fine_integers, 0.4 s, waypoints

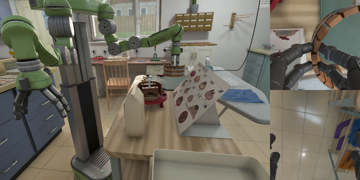R 393 -547 216, 0 0 -100, 84 55 0, 126, tips 18 -74 147, 18 74 147, -18 74 147, -18 -74 147. L 583 334 207, 1 0 -100, -33 95 0, 4, tips 19 10 146, 18 -9 145, -18 -9 146, -18 10 146. Base. Camera 894 -763 462, -49 79 -37, 86 51 -3
39330,-54719,21616,-14970,-27618,63,12610,1842,-7384,14667,1842,7367,14672,-1842,7368,14672,-1842,-7367,14673,58297,33381,20677,-5181,30924,4,356,1865,1011,14582,1842,-945,14547,-1842,-912,14594,-1842,1038,14610,0,0,0

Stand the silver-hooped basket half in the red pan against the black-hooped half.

39320,-54748,21611,-14975,-27626,62,12610,1842,-7381,14668,1842,7362,14675,-1842,7362,14675,-1842,-7362,14674,56515,18717,25454,-6852,30697,-78,0,1871,-675,13730,1842,1283,13321,-1842,1594,13232,-1842,-1488,13259,5,0,1
